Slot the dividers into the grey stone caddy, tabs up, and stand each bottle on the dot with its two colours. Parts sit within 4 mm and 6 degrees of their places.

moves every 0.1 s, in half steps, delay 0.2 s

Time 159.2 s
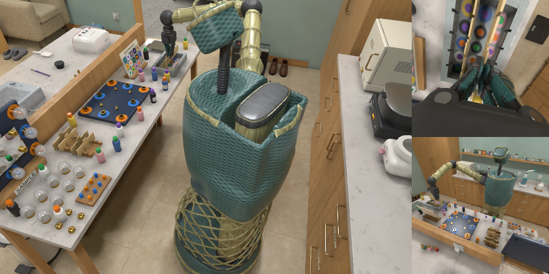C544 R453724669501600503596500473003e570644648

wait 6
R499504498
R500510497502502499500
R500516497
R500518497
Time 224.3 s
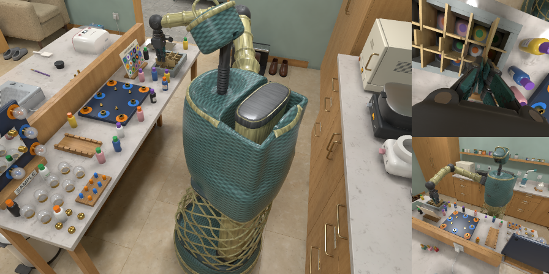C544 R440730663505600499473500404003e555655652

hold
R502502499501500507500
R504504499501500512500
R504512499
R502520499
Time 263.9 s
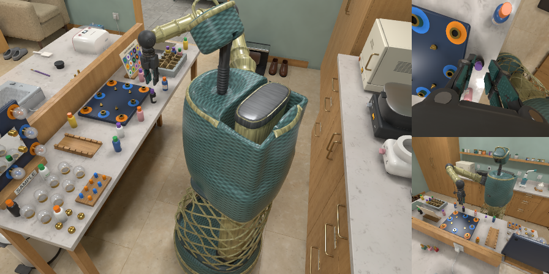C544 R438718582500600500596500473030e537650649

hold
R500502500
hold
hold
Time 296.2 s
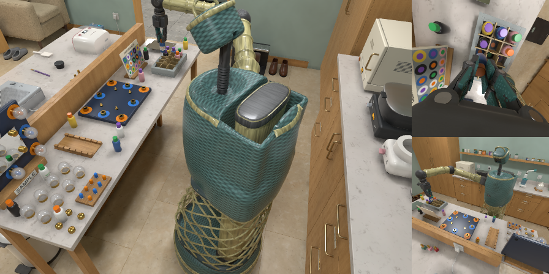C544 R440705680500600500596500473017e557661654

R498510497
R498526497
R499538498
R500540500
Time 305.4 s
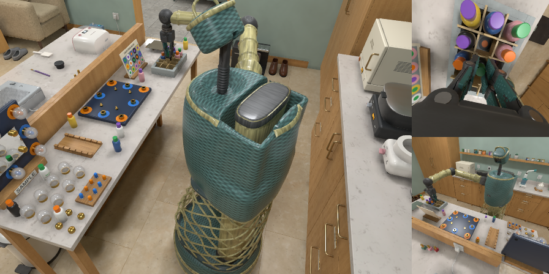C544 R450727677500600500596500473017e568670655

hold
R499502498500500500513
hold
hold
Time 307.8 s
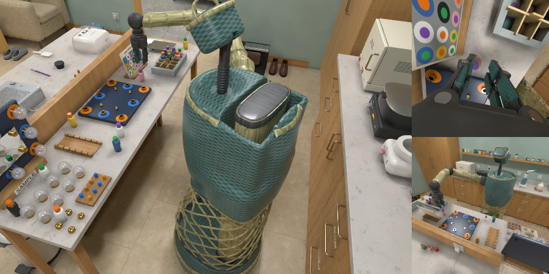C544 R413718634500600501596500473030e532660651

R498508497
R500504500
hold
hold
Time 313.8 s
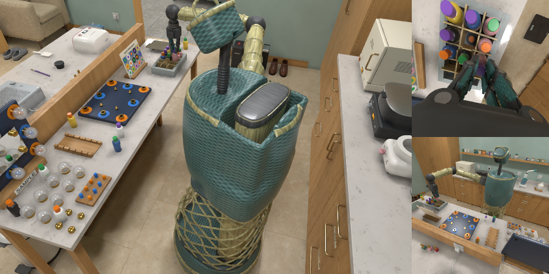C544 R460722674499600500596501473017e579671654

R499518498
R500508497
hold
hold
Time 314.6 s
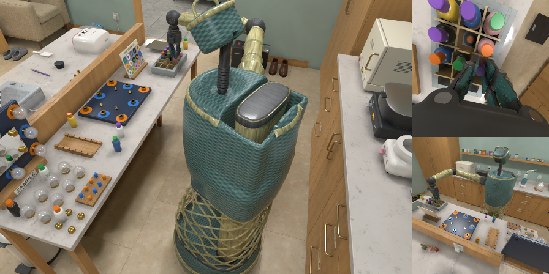C544 R460727674499600500596500473024e579672654

R499494498
R499476498
R499458496
R496446485
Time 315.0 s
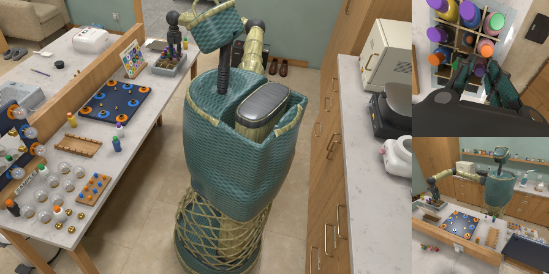C544 R460727674500600499596500473030e579672654

R492448473
R483468450
R477488429
R471498408
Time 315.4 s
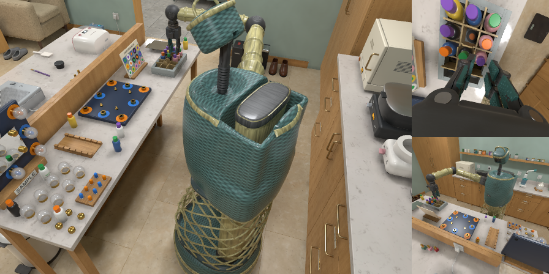C544 R459717671499600500596500473030e578668654

R467500396e471492502
R466500392500500500500e464492503
R466500392e461490503
R466500392
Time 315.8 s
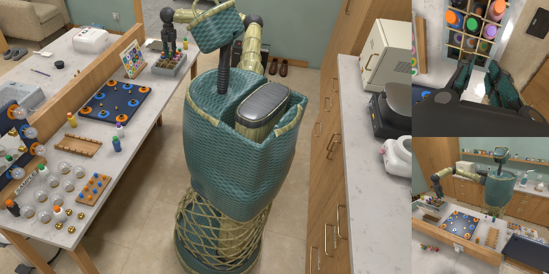C544 R453716651500600500596500473030e572666654

R466500392
R466498392
R466500392
R464500393e433484496
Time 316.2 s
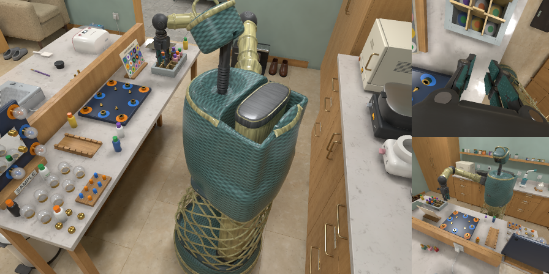C544 R446716628500600501596500473030e562662654

R464498393e429486495
R466500392e423482490
R466500392e420480486
R466498392
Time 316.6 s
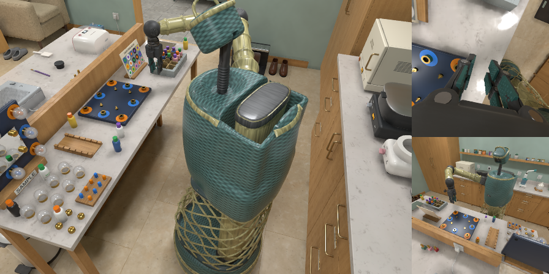C544 R438716605500600501596500473030e547657653

R464500393
R466500392
R466500392499500498500e409480472
R466498392e408482468
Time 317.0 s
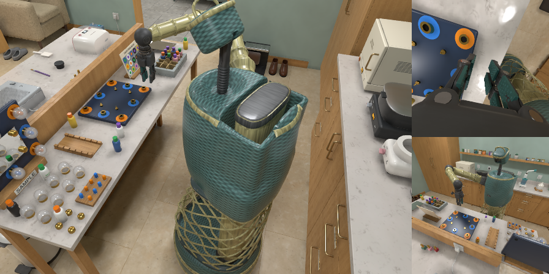C544 R431716582500600500596500473030e528652648

R464498393e406482462
R465500395
R467500394
R467500394
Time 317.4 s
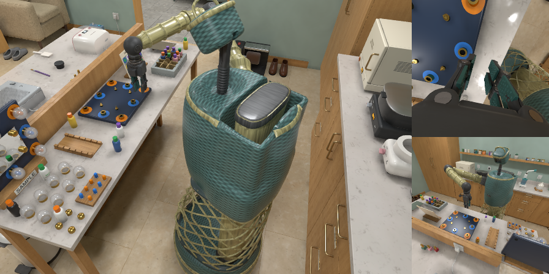C544 R424716559501600500596499473030e508647640

R466498392e411486445
R466498392
R465500395
R469500400
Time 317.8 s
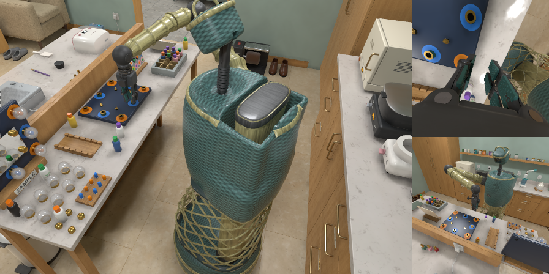C544 R417716536501600500596499473030e488643627

R471500405
R476506425
R481514444
R487516464e470514478
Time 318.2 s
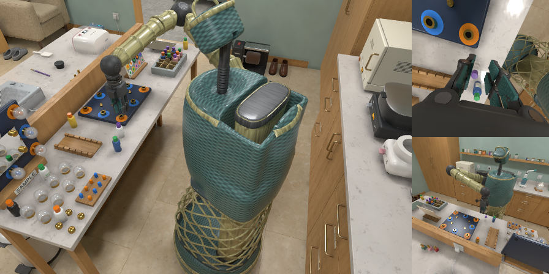C544 R410716515501600500596499473030e473641614

R494516479
R498510494
R500506500
hold
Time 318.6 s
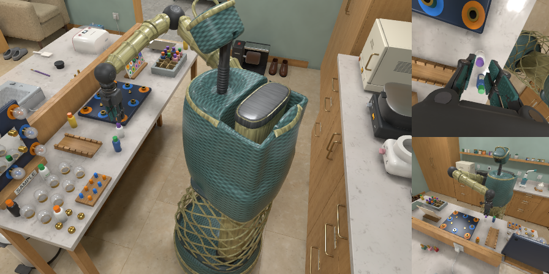C544 R408720508501600500596499473030e469643610

hold
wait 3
R501500502
hold
hold
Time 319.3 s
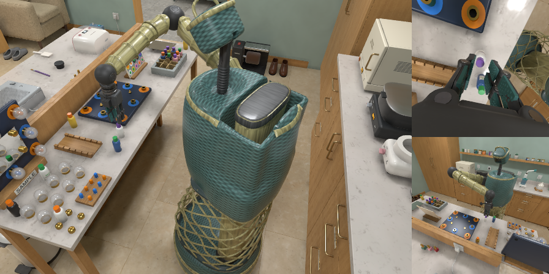C544 R408720509500600500596500473030e469643611

hold
R500514500
R498530501
R498540501
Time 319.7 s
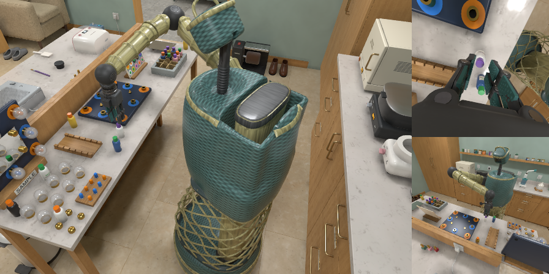C544 R408721509500600500596500473030e469643611

R500540500
R502532499
R502522499
hold
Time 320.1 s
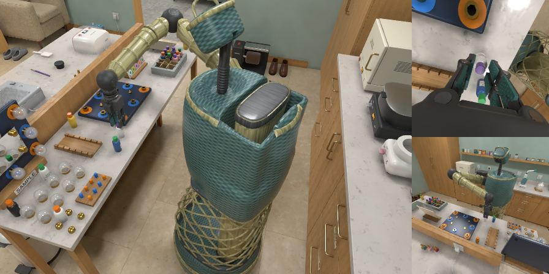C544 R408729509500600500596500473030e467647611

R500504500
hold
hold
R500500500500500500482
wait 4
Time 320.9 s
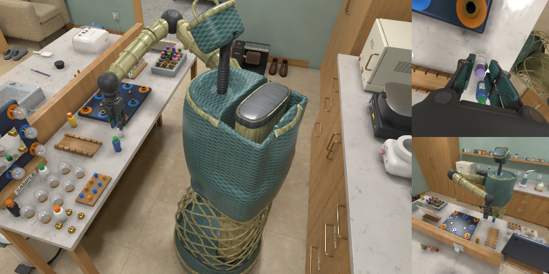C544 R408731509500600500596500473030e467648611

hold
hold
hold
R500496500500500500493
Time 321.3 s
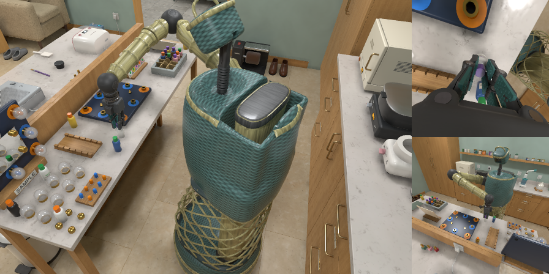C544 R408731509500600500596500473018e467648611

R500478500
R502454499
R500430497
R500412500
R501404512
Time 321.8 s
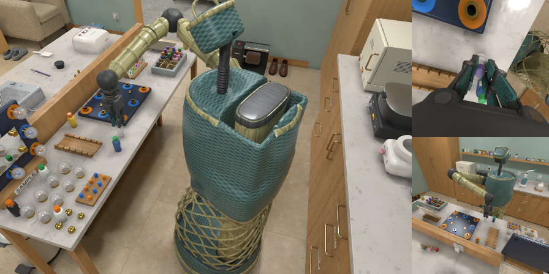C544 R408724509500600500596500473018e469643611

R505406526e537464514
R510422551e548478531
R514444573e559488545
R518470593e567504559
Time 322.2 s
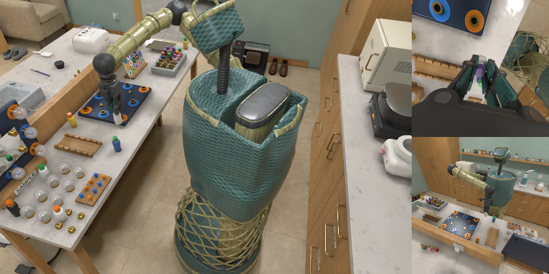C544 R408705513500600500596500473018e477635614

R520490606e572516565
R520500612
R518500610
R520500609
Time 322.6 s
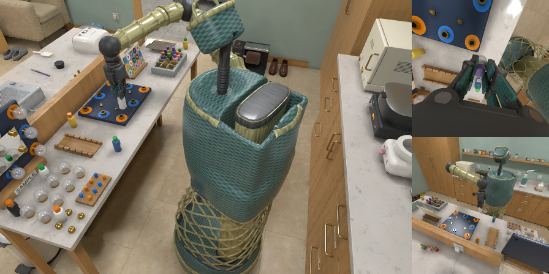C544 R412699533500600499596500473018e492638627

R520500609
R521500611e576526547
R521500611e575526543
R520500609e574524539
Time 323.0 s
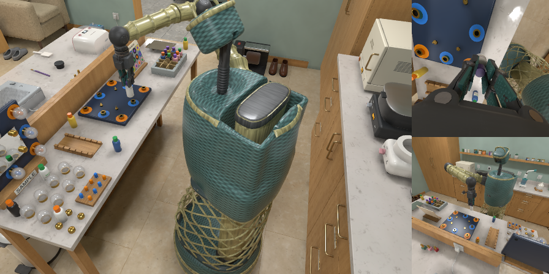C544 R417699557500600499596500473018e509643638

R519498608e570524534
R519498608
R518500610
R520500612501500502500
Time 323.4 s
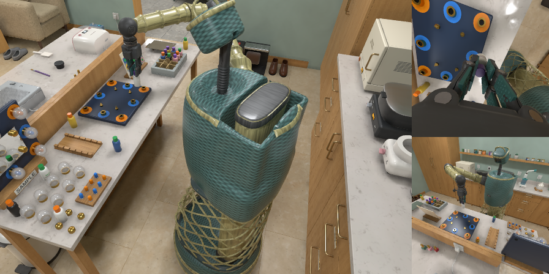C544 R421699581500600499596500473018e524648646

R520500609
R520498609e556522517
R520498609e550524514
R520500609
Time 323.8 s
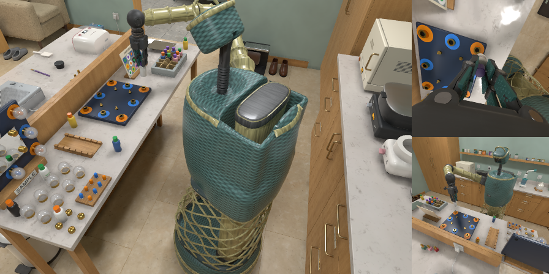C544 R425699605500600499596500473018e538653650

R519498608
R520498609
R520498609
R520500609
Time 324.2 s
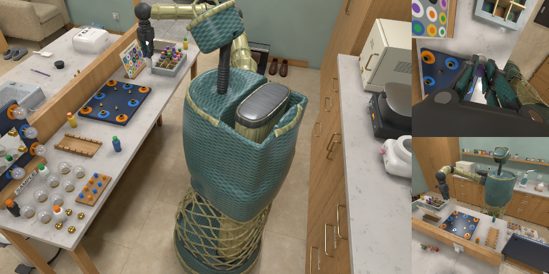C544 R430699629500600499596500473018e548657653

R519498608e522516505
R517498602e517516505
R516500594e512512503
R512506577
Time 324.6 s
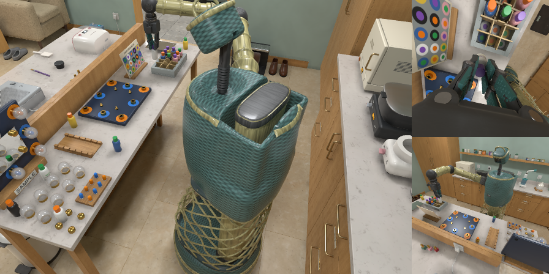C544 R434699653500600499596500473018e554660654

R509510559
R503516536
R501520517
R501520504
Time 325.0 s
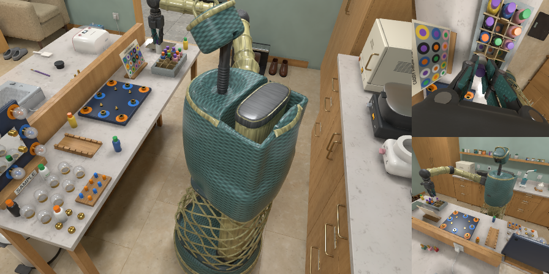C544 R437701668500600499596500473018e555662654

R500516500
R499510498
hold
hold
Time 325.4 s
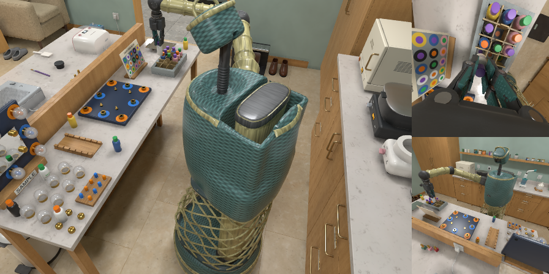C544 R437705670500600500596500473018e556663654

hold
hold
hold
R499496496
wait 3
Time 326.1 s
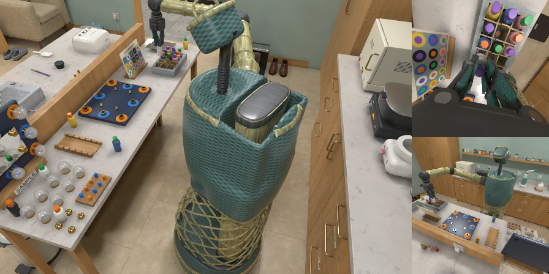C544 R437705670500600500596500473018e555663654

R501514502
R503530500
R503540500
R500540500
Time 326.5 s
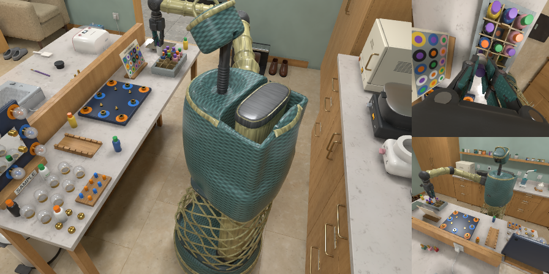C544 R437707670500600500596500473018e556664655

R499538498
R500538497
R502542499
R500544500
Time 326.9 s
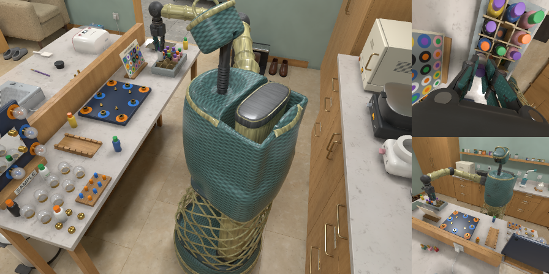C544 R437716670500600500596500473018e557667655

R500540500
R500534497e502520503
R500524497
R499514498
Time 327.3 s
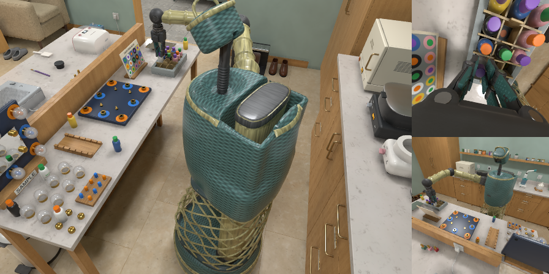C544 R437725670500600500596500473018e557670656

hold
hold
R499502498500500500512
hold
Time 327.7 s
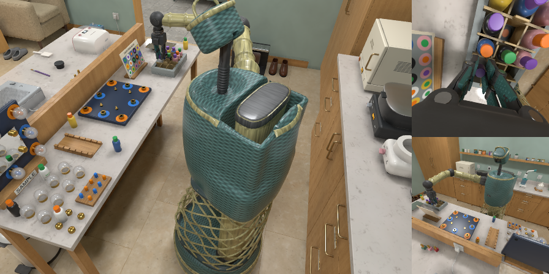C544 R437728670500600500596500473018e557671656

hold
hold
R502486499
R502464499
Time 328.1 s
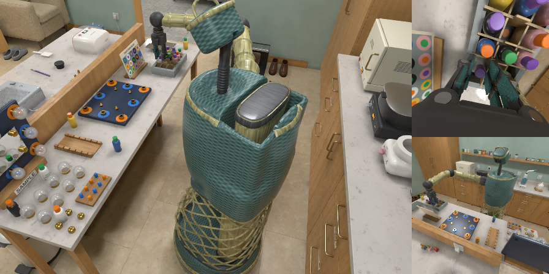C544 R437728670500600500596500473030e557672656

R499448493
R495442481
R492454461
R490478436
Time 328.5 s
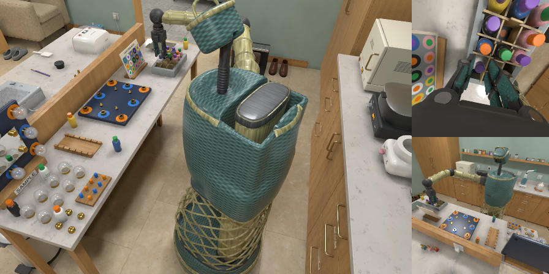C544 R437721669499600500596500473030e557668655

R487496413
R483500398e484498500
R482500390
R482500387
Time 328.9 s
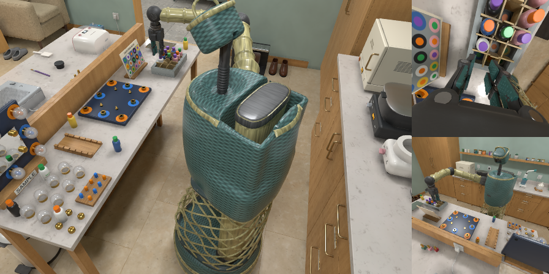C544 R435716654500600500596500473030e555666655

R482498387
R482498387
R482500387e458490495
R482500387e455492495
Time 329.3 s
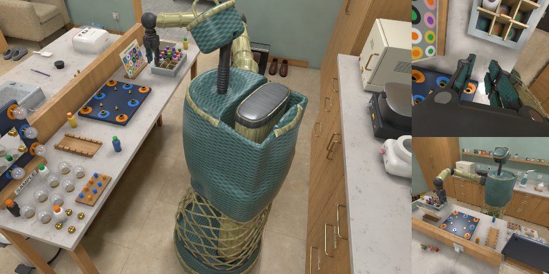C544 R431716630500600501596500473030e548663654

R480500388e447488491
R482498390e444482488
R483498388e440484486
R482498387e436484484
